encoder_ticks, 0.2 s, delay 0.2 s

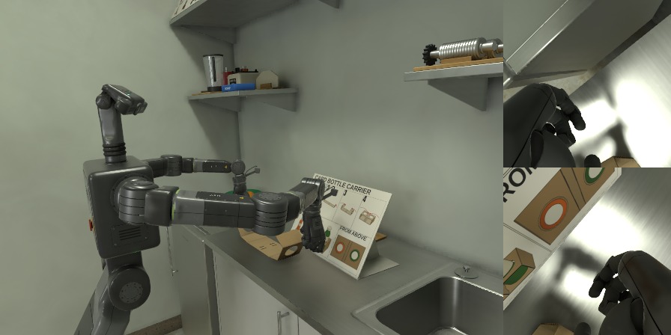R joints 80 31 -82 65 86 -86 122, 576 -166 990, -2 67 -74, 3 -74 -67, 17, tips 17 24 106, 17 70 108, 6 43 75, -10 40 66, -21 39 59. L joints 84 42 -90 67 -88 82 -63, 565 260 990, 2 -67 -74, 3 -74 67, 17, tips 17 -24 107, 17 -69 108, 6 -44 75, -10 -40 66, -21 -39 60. Torso joints 384. Base. Camera -130 -1118 1507, 46 87 -19, 88 -47 -6
2958,2399,1111,2792,3021,1075,3435,17,17,24,106,17,70,108,6,43,75,-10,40,66,-21,39,59,3003,2521,1021,2813,1049,2980,1331,17,17,-24,107,17,-69,108,6,-44,75,-10,-40,66,-21,-39,60,384,0,0,2048

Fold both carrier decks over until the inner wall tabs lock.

2947,2400,1109,2784,3017,1086,3426,19,16,21,106,16,73,108,6,43,75,-10,40,66,-21,39,60,2992,2524,1018,2812,1043,2965,1326,18,17,-22,107,16,-72,108,7,-44,75,-10,-40,66,-21,-39,59,384,0,0,2048
